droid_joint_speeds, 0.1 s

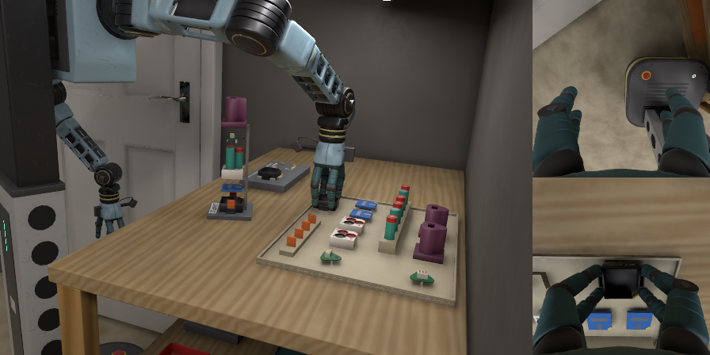R joints 84 77 -113 92 87 -61 -13, 417 -452 888, 0 0 -100, 87 49 0, 49, tips 19 -32 131, 19 33 131, -19 33 131, -19 -32 131. L joints -9 38 -56 78 -161 43 -41, 182 249 588, 0 0 -100, 0 -100 0, 112, tips 19 66 131, 19 -66 131, -19 -66 131, -19 66 131. Torso joints 791. Base. Camera -372 -1151 1224, 63 73 -27, 77 -64 5

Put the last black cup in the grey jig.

[0.18, 0.00, 0.16, 0.26, -0.05, -0.35, 0.25, 0.72, 0.000, 0.032, -0.005, 0.000, -0.051, -0.015, 0.000, -0.051, -0.015, 0.000, 0.057, -0.015, 0.00, 0.00, 0.00, 0.00, 0.00, 0.00, 0.00, 0.00, 0.000, 0.000, 0.000, 0.000, 0.000, 0.000, 0.000, 0.000, 0.000, 0.000, 0.000, 0.000, 0.000, 0.000, 0.000, 0.00]
